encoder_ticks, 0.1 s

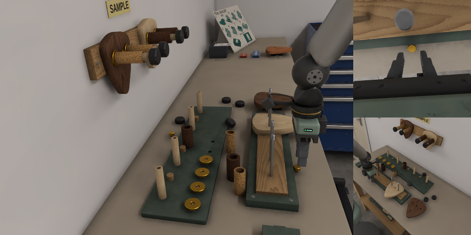R joints -36 10 -22 144 8 27 7, 326 76 47, 0 0 -100, 0 -100 0, 31. Torso joints 533. Base. Camera 430 763 482, 27 -87 -42, -96 -26 -9
1641,2158,1798,3685,2138,2358,2129,31,533,0,0,2048

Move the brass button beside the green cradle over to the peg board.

1649,2171,1804,3686,2151,2345,2116,31,533,0,0,2048
